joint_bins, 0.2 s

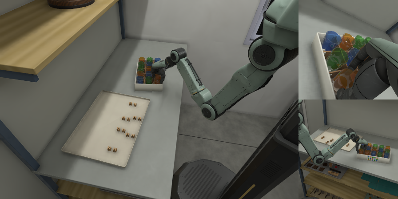R joints 10 12 114 5 -88 -7, 624 -64 80, 2 -1 -100, 100 -4 2, 25, tips 19 25 149, 20 85 150, 8 54 76, -13 51 67. Torso joints 632. Base. Camera -2 673 817, 50 -52 -69, -72 -70 1

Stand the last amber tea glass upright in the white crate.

128 128 128 128 128 128 65 127 120 129 127 136 129 128 128 128 128 127 128 128 128 128 128
